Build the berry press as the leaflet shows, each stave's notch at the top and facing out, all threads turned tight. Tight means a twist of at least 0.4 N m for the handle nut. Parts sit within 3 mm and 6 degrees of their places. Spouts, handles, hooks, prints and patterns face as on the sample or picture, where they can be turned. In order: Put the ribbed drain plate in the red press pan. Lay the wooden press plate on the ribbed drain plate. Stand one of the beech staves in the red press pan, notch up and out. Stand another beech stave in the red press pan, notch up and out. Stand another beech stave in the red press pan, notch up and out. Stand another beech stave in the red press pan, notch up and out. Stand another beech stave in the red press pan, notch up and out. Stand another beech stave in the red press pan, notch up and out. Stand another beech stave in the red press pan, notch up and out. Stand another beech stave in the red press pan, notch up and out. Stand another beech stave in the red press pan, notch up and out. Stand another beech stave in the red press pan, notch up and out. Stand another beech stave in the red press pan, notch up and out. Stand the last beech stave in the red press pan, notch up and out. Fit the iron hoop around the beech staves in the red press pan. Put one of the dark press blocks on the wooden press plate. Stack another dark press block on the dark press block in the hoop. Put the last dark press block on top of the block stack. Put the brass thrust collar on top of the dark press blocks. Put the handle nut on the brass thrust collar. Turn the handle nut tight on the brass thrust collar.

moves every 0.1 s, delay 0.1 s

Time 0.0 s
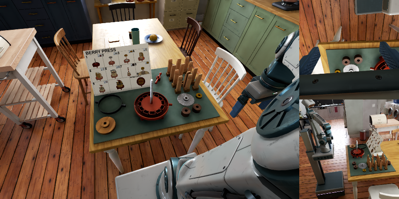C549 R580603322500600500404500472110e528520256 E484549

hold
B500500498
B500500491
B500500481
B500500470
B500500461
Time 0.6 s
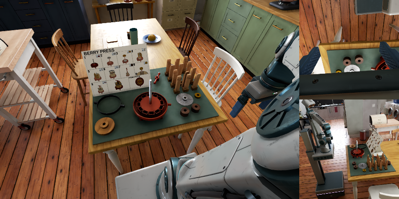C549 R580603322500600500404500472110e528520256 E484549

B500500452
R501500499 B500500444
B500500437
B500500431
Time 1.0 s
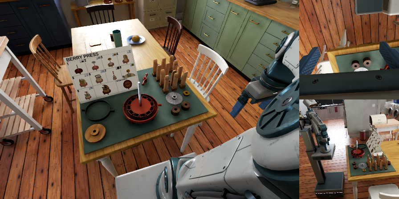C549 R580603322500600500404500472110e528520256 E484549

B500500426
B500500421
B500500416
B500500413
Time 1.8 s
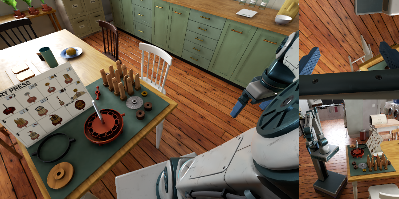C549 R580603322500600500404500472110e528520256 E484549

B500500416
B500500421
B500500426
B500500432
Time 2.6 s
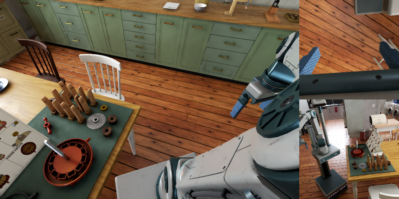C549 R580603322500600500404500472110e528520256 E484549

B500500473
R499500501 B500500483
hold
B506500503
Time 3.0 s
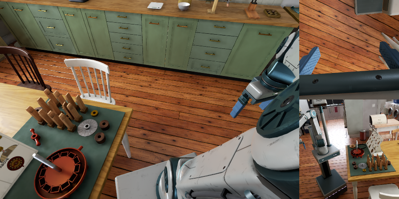C549 R580603322500600500404500472110e528520256 E484549

B517500515
B531501528
B544502539
R499500502 B554502547
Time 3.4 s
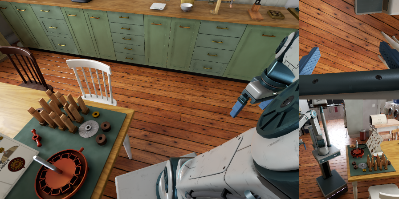C549 R580603322500600500404500472110e527520256 E484549

B561503551
B566503555
B567504557
B565503554
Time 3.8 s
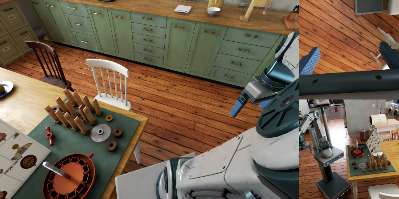C549 R580603322500600500404500472110e527520256 E484549

B560503551
B552502542
B541502535
B529501524
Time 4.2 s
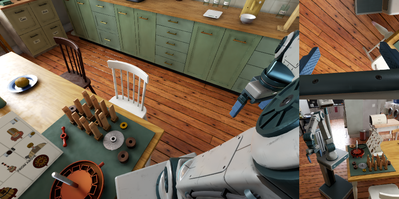C549 R580603322500600499404500472110e528520256 E484549

B515501512
R501500498
hold
hold
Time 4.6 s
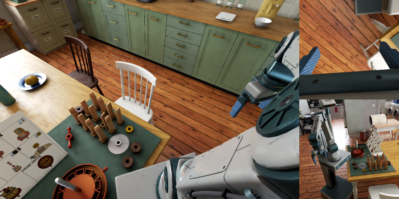C549 R580603322500600499404500472110e528520256 E484549

hold
hold
hold
B500500500 E503500
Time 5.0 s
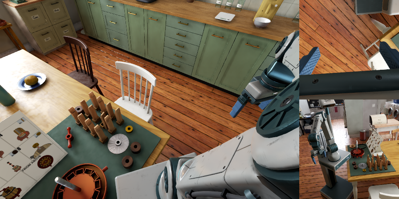C549 R580603322500600500404500472110e528520256 E484549

E518503
E545508
E579514
E612519
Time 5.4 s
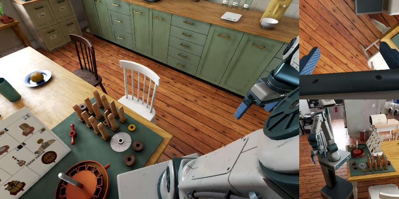C549 R585603317500600500403500478110e529520254 E487550

E637523
E652525
E654526
E644524
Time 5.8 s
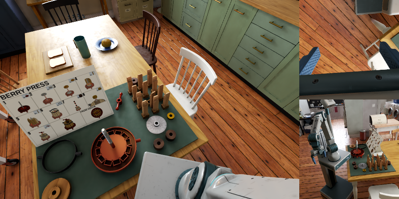C554 R616601264500600500404500528110e537519236 E516555

E622521
E591515
E554509
hold
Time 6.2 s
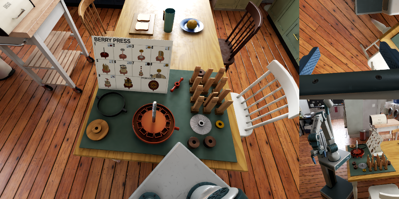C560 R616599197500600500432500573110e534517215 E547560

hold
hold
hold
hold
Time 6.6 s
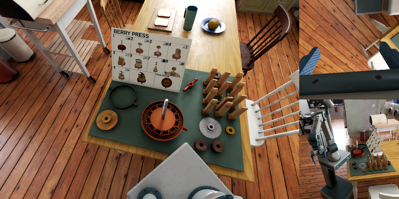C561 R612599187500600500439500579110e532517212 E552561

hold
R497503510500501501460
R494506521501502502460
R491513532501506504460
R490519538502509506483
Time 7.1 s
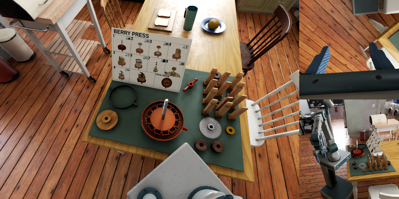C561 R611600192498600500441499581061e531517212 E552561

R488525544502512509500
R487528548503514510500
R486530549502514510500
R486531549502513509500
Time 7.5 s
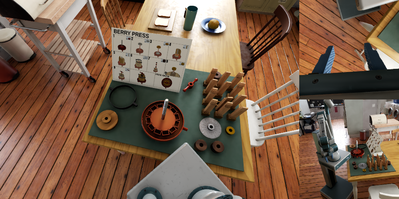C561 R606611210486599504457490590054e534516214 E552561

R486531549501511509500
R486531549501511508500
R486531550501511508500
R486530550501511509500
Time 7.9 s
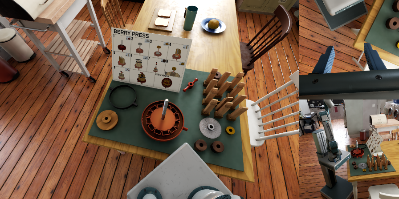C561 R600624230476597508473485595054e543515218 E552561

R487530549501510509500
R488531550500510509500
R487531550500511508500
R487531550500511509500
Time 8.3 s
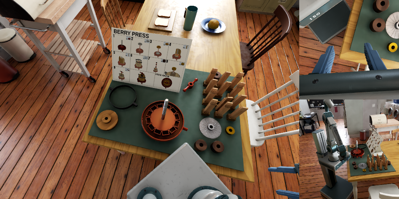C560 R595636250465593512490484598054e557516228 E552561

R487530549499510509500
R487530550499510509500
R487530550499510509500
R487531550499510509500
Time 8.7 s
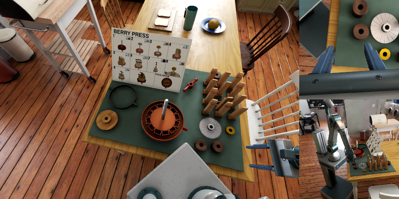C561 R589648270455588515506486599054e572521242 E552561

R488531550498510510500
R488530550498511510500
R488529550497512511500
R488529548497512512500
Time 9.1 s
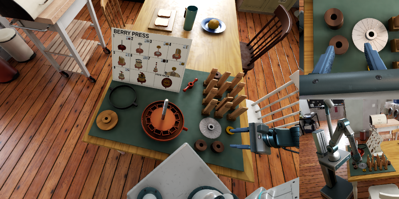C561 R584661290446582519522492597054e585531258 E552561

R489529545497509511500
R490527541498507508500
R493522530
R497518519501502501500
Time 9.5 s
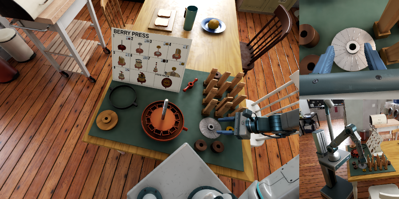C561 R579672307437575522534501594054e594545272 E552561

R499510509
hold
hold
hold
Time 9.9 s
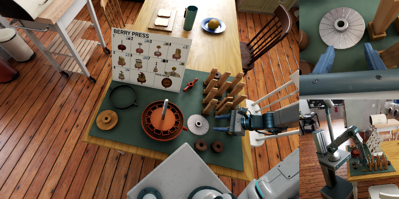C561 R578676311437574523535500594054e597549276 E552561

hold
R499499500
R488494501
R475489503
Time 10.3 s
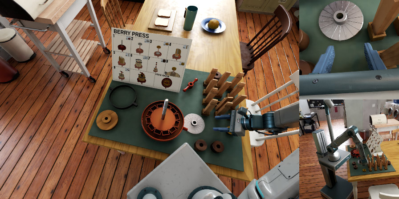C561 R578675311437574524535500594054e596549276 E552561

R460490506
R453494507e479491507
R461502505e486498509
R476506503
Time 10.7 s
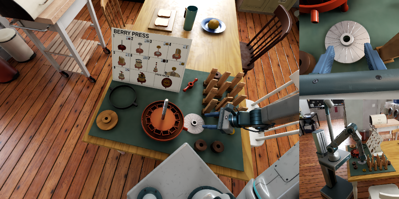C561 R562672313438574523535500594054e590545276 E552561

R490506501
hold
hold
hold
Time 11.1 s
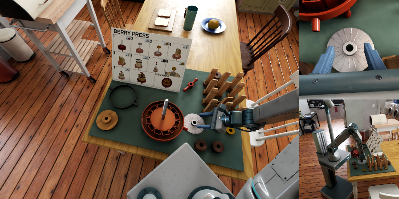C561 R558674314438574523535500594054e589546279 E552561

hold
hold
R495506501
R490513503499500500500
R488519504
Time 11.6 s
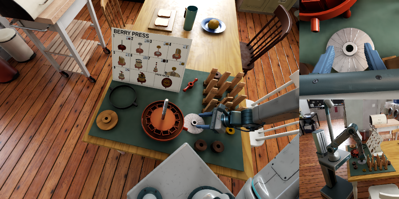C560 R557676314438574524535500594054e589546279 E552561

R490520504
R493518502
R497514501
R500508500
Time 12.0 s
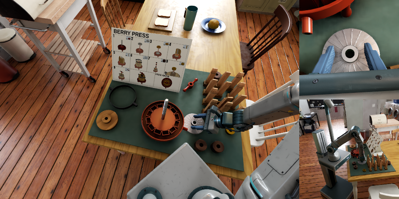C561 R553683315437575523535500594054e592553284 E552561

hold
hold
R500500500500500500460
R500500500500500500460
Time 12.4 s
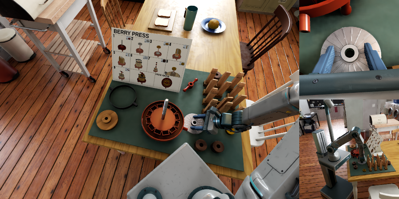C561 R553685315437575523535500594052e593555285 E552561

R500500500500500500463
hold
R500498500
R500487500
R500473500
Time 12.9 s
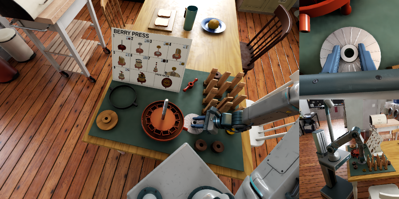C561 R553684315437575523535501594032e593555285 E552561

R500457500
R499447499
R498442500
R496442499
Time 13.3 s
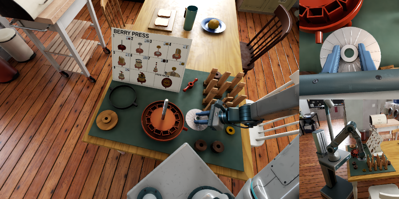C561 R553667315438575523535500594032e584542277 E552561

R495443500
R493443500501499501500
R489444499501496500500
R485446498500493500500
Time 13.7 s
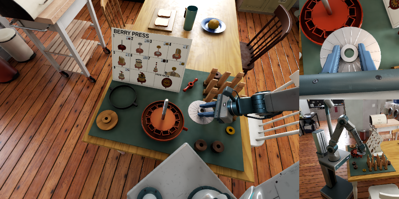C561 R551644315438575523534500594032e571527262 E552561

R478448498500490500500
R473450498500488500500
R469455497500486500500
R469461496500486501500
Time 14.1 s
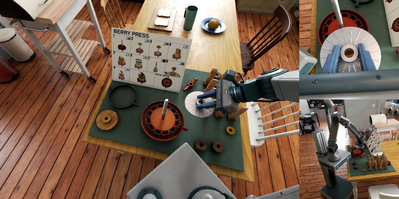C561 R541623314436575513521500598032e558519248 E552561

R474472497500489501500
R481481498500494501500
R490490499500497501500
R497496500
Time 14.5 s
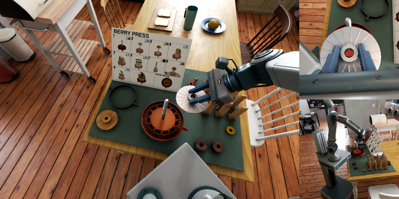C561 R532613313434575504507501600032e553517243 E552561

hold
hold
R488499500
R474500502
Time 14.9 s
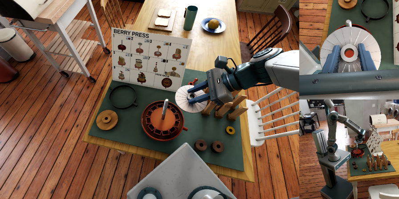C561 R531613313434575504507501600032e553517243 E552561

R460501503
R456502503
R463503502
R474505501
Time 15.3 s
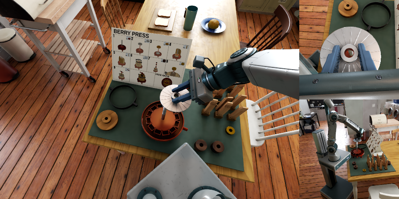C561 R516614315434575504507500600032e550517242 E552561

R487507501
R495509500
R499510500
R500512499
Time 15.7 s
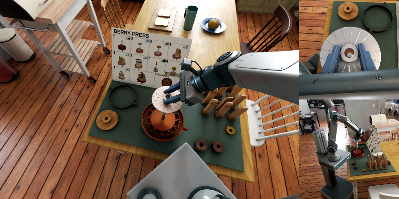C561 R510618315434575504507500600032e550517245 E552561

R500521500
R500531500
R501539500
R501542500
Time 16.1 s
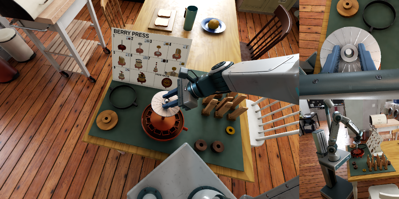C561 R510628315434575504507500600032e552519252 E552561

R501543500
R501543499500501500500
R501543499
R501543499
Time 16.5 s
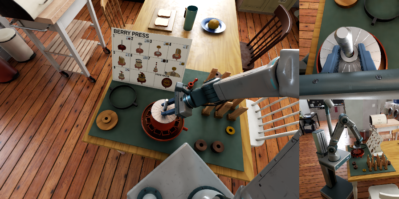C561 R510646315434575504507500600032e558526266 E552561

R501542500e513527537
R501538500
R500529500
R501518499
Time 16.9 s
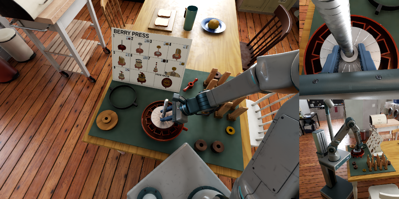C561 R510663315434575504507500600032e564537281 E552561

R501508499
hold
hold
R500504500500500499515
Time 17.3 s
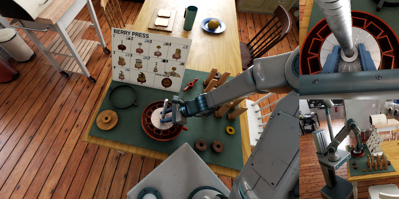C560 R510666315433574504507500600032e566541286 E552561

hold
hold
hold
R499502498
R499490498
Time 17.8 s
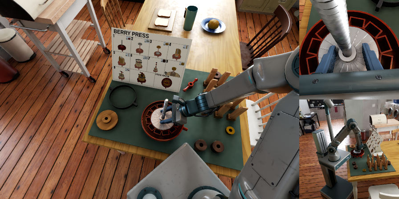C560 R510666316433574505507500600047e566541285 E552561

R499475498500500499522
R500457499
R500448499
R499443500500499500500
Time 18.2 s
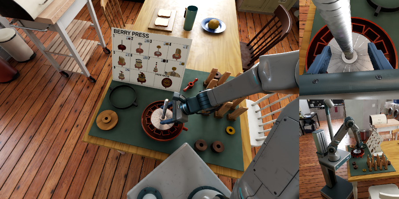C561 R510657315434575505508500600069e562533277 E552561

R498442500
R496443502
R492445505
R484453509500497500500
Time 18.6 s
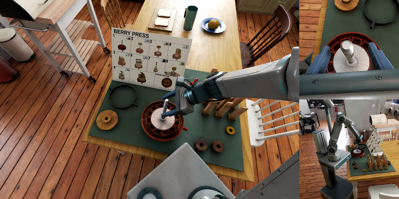C560 R509634315434575505507500600069e553522258 E552561

R477465514500494500500
R469490518500492500500
R463513521499492500500
R459529518499493500500
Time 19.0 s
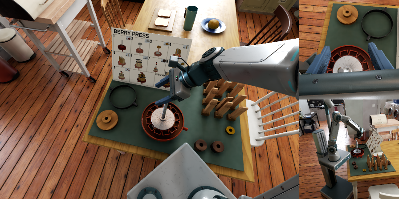C560 R501620321435576501501500600069e550520254 E552561

R457534514500493500500
R457536507501493500500
R456536504501492500500
R456536500500492500500
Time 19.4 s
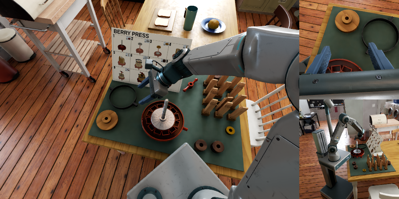C561 R484633327435576493490501599069e547528272 E552561

R455535496500492500500
R456535494500492500500
R456534493501492501500
R456535492500492501500
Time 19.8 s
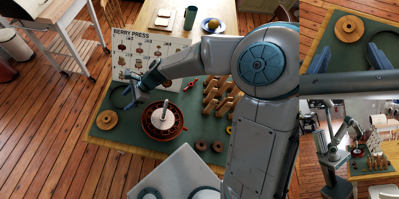C561 R466647326437576485478501597069e540539287 E552561

R456535491500491501500
R458534492500491501500
R461532493500493501500
R472527495500496501500
